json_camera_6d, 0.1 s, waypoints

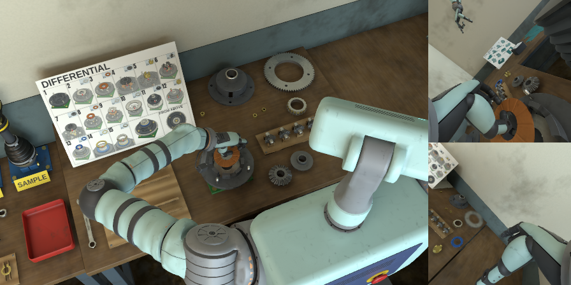R 544 -221 990, 1 53 85, -37 -79 49, 61, tips 13 -11 103, 13 89 104, 5 37 63. L 65 25 1235, 28 41 87, -89 46 7, 7, tips 14 -24 90, 15 -52 92, 5 -36 55. Base. Camera 1180, -1 -52 -85
{"right": {"position": [0.544, -0.221, 0.990], "rotation": [-0.930, 0.318, -0.185, -0.367, -0.788, 0.495], "gripper": 0.061, "thumb": [0.013, -0.011, 0.103], "index": [0.013, 0.089, 0.104], "middle": [0.005, 0.037, 0.063]}, "left": {"position": [0.065, 0.025, 1.235], "rotation": [0.368, 0.788, -0.493, -0.885, 0.459, 0.074], "gripper": 0.007, "thumb": [0.014, -0.024, 0.090], "index": [0.015, -0.052, 0.092], "middle": [0.005, -0.036, 0.055]}, "base": [0.000, 0.000, 0.000]}

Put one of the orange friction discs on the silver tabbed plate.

{"right": {"position": [0.543, -0.221, 0.990], "rotation": [-0.930, 0.319, -0.183, -0.368, -0.790, 0.491], "gripper": 0.061, "thumb": [0.013, -0.010, 0.103], "index": [0.014, 0.089, 0.104], "middle": [0.005, 0.037, 0.063]}, "left": {"position": [0.065, 0.029, 1.239], "rotation": [0.368, 0.789, -0.491, -0.888, 0.454, 0.065], "gripper": 0.003, "thumb": [0.014, -0.026, 0.089], "index": [0.016, -0.048, 0.089], "middle": [0.005, -0.036, 0.055]}, "base": [0.000, -0.001, -0.001]}
